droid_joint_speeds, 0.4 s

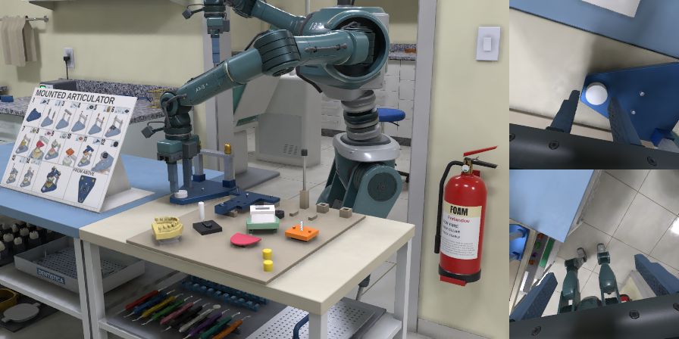R joints 117 37 -92 106 -65 98 -109, 398 -124 1191, 0 0 -100, 0 -100 0, 110. L joints 94 47 -117 87 95 -66 0, 501 292 910, 0 0 -100, -61 -79 0, 41. Torso joints 460. Base. Camera 416 1707 1332, -7 -96 -26, -100 8 -2

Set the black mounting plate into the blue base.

[-0.01, 0.00, 0.00, 0.00, -0.01, -0.01, 0.00, 0.00, 0.19, 0.37, -0.08, 0.13, 0.03, -0.08, 0.38, 0.40, 0.003, 0.000, 0.000, 0.000]
